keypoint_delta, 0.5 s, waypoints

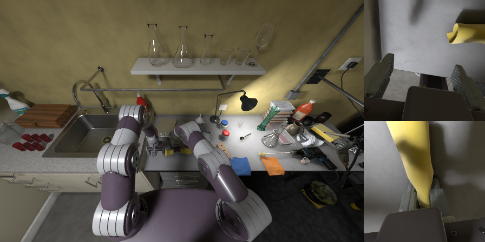R -42 879 462, 0 100 0, -17 0 99, 21. L -179 806 405, 1 100 -10, 100 0 1, 92. Base. Head 0 48. Camera 1694, 0 74 67, 100 0 0

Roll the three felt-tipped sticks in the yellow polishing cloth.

R491500525496500503507500495 B500500500
